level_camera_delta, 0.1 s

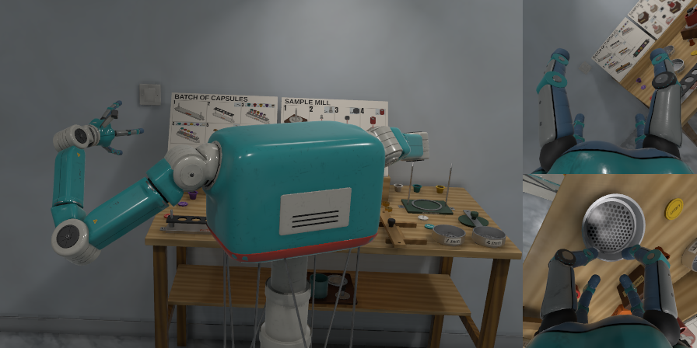R 195 762 1891, -14 98 16, 10 -15 98, 48, tips 0 -31 123, 31 0 123, 0 31 123, -30 0 123. L -400 459 1718, 38 7 92, 93 -2 -37, 126, tips 0 73 123, 73 0 123, 0 -73 123, -73 0 123. Base. Camera 844, 1 32 95, 100 -4 0

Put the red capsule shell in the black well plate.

R550508505502501502499t500501500i500500500r500500500 L500500500500500500500
